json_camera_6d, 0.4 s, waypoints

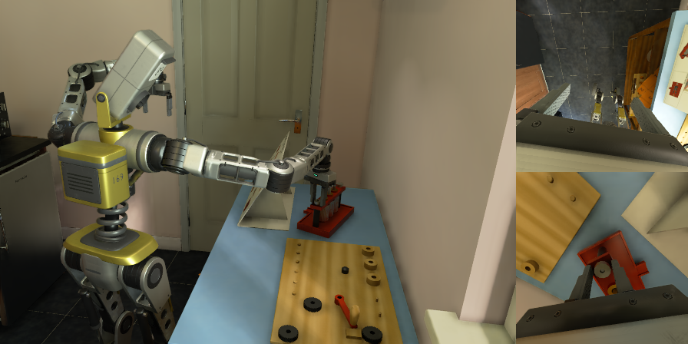R 220 106 1555, -2 94 35, -68 -27 68, 35. L -425 -256 1786, -3 94 35, 92 16 -36, 110. Base. Camera 1626, 3 -94 -35
{"right": {"position": [0.220, 0.106, 1.555], "rotation": [-0.729, 0.222, -0.648, -0.685, -0.268, 0.678], "gripper": 0.035}, "left": {"position": [-0.425, -0.256, 1.786], "rotation": [0.393, -0.312, 0.865, 0.919, 0.162, -0.358], "gripper": 0.110}, "base": [0.000, 0.000, 0.000]}

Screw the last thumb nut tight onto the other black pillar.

{"right": {"position": [0.220, 0.105, 1.556], "rotation": [-0.769, 0.203, -0.606, -0.638, -0.280, 0.717], "gripper": 0.035}, "left": {"position": [-0.425, -0.256, 1.786], "rotation": [0.392, -0.312, 0.865, 0.919, 0.162, -0.358], "gripper": 0.110}, "base": [0.000, 0.000, 0.000]}
